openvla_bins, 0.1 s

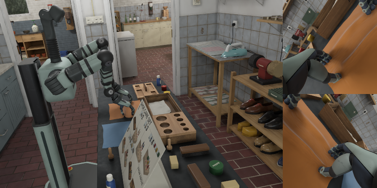R -98 132 1551, 8 92 39, 99 -11 8, 48, tips 14 15 105, 18 76 105, 3 75 105, -10 76 102. L -119 64 1717, 8 92 39, -99 12 -7, 49, tips 14 -14 105, 18 -76 105, 3 -75 105, -11 -76 102. Base. Camera 728, -8 -92 -39

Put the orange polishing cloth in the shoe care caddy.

128 128 128 128 128 128 150 128 128 128 128 128 128 128 128 128 128 128 128 128 128 128 128 128 128 100 128 127 128 128 128 128 128 128 128 128 128 128 128 128 128
